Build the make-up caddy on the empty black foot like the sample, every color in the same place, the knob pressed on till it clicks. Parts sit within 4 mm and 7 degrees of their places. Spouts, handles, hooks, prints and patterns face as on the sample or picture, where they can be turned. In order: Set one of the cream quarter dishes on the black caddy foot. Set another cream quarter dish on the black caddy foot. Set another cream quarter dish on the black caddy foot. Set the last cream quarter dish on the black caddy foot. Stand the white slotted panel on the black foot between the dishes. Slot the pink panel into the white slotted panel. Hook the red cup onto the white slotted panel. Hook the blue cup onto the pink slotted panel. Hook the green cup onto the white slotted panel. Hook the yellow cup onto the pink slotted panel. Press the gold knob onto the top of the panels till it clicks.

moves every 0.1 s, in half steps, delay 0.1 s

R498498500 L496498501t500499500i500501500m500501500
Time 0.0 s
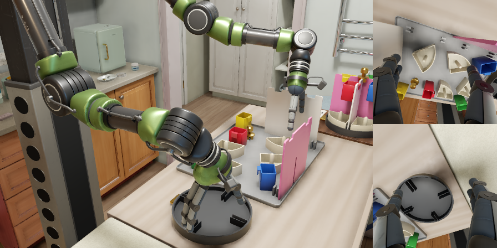C525 R511630410505600499413504450126t500425646i512574647m488574647e423571453 L584617510503600499458500409126t500575645i512426647m488426647e509543553

R500486492499502496500 L488502509498504498500t500491500i500509500m500509500
R502470479496504493500 L473508520494510499500t500488500i500512500m500512500
R504444462493508487500 L452518534489520496500t500489500i500511500m500511500
R506424450490512484500 L434528548487528488500t500489500i500511500m500511500
R506404440490514480500 L420538557486538480500t500489500i500511500m500511500
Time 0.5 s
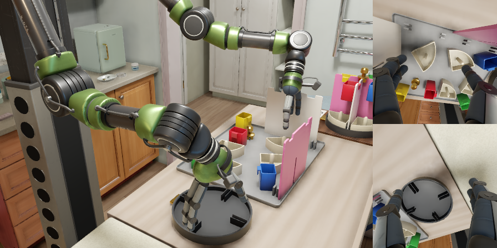C525 R512625406509599496412506453126t500425646i512574647m488574647e423571453 L580619512504600495452497412107t500563646i512438647m488438647e505548555

R502392432487516476500 L415544563484544473500t500489500i500511500m500511500
R498386429486516474500 L420546559484546473500t500489500i500511500m500511500
R492384430485518475500 L435544550485546475500t500489500i500511500m500511500
R488382433485516477500 L455538538485540479500t500489500i500511500m500511500
R483380436485516477500 L472532524485532485500t500489500i500511500m500511500
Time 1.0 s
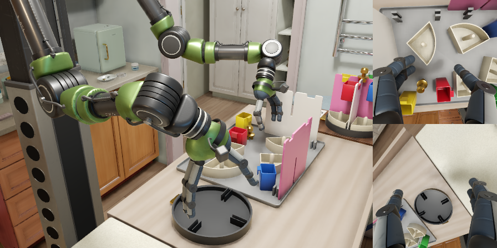C525 R513603392524596486409517462126t500425646i512574647m488574647e421571450 L566628523518597481428500431074t500546646i512455647m488455647e485566565

R480380441485516477500 L485522515488522490500t500489500i500512500m500512500
R472378444485516475500 Lt500488500i500512500m500512500
R467378450485516475500 Lt500488500i500512500m500512500
R462376453483516475500 Lt500487500i500513500m500513500
R457376460483514477500 Lt500495499i500504499m500504499
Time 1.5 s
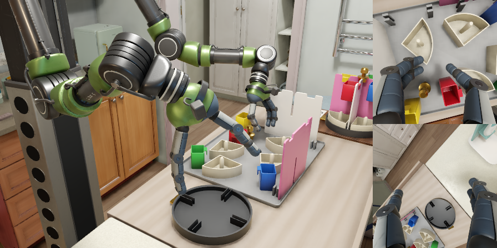C525 R509579380538589473409529469126t500425646i512574647m488574647e419571448 L563632525520594472420500440040t500529646i512472647m488472647e482568568

R453376463483514477500 Lt500484495i500513497m500513497
R453380469483514477500 Lt500495499i500503499m500503499
R452386473483514479500 Lt500486495i500512497m500512497
R455402481484512481500 Lt500504502i500498501m500498501
R461418488487508484500 Lt500494498i500506499m500506499
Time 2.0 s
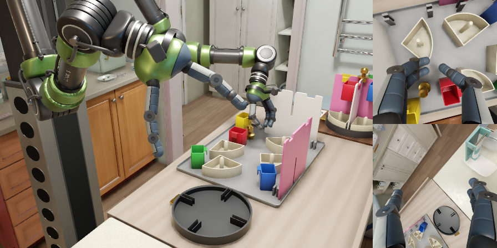C525 R500555372548578459412540474126t500425646i512574647m488574647e416571446 L563632525520594473420500440013t500514642i512484645m488484645e482568568

R470444492492506489500 Lt500507503i500496502m500496502
R483468497
R492486500
hold
hold
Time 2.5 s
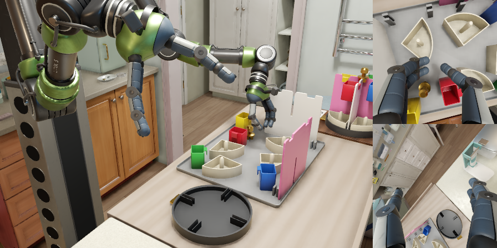C525 R496546371551573454414544475126t500425646i512574647m488574647e415571444 L563632525520594473420500440022t500520645i512481646m488481646e482568568

Li500499500m500499500
hold
R496498503
R495496503 L496498503
hold
L496498503
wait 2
B500501498
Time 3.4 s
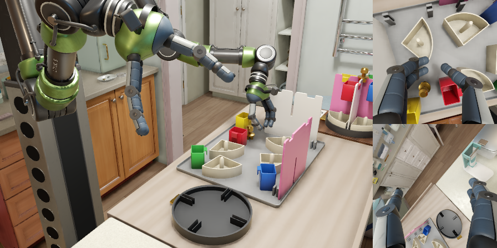C525 R496546371550573454414544475126t500425646i512574647m488574647e415571444 L563631526520594473420500440023t500521645i512480647m488480647e481568568

B500504489
R498498502 B501510472
B502517455
B502522443
B502523438
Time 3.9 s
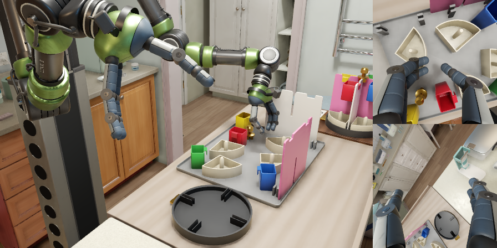C525 R485546367547573450412544482126t500425646i512574647m488574647e410571447 L564631516518594471416500446023t500521645i512480647m488480647e486568565

B502522440
B502519449
B501514464
B501506482
hold
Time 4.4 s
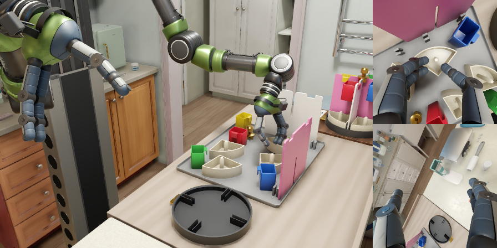C525 R457546363536573442410544499126t500425646i512574647m488574647e399571455 L563632494512594468407500464023t500521645i512480647m488480647e496568556

hold
hold
hold
R499496504498500500500
hold
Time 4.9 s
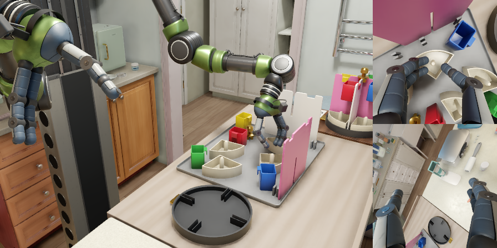C525 R455546362536573442410544500126t500425646i512574647m488574647e398571455 L563631492512594468407500464023t500521645i512480647m488480647e496568556

R501498504
hold
hold
hold
hold
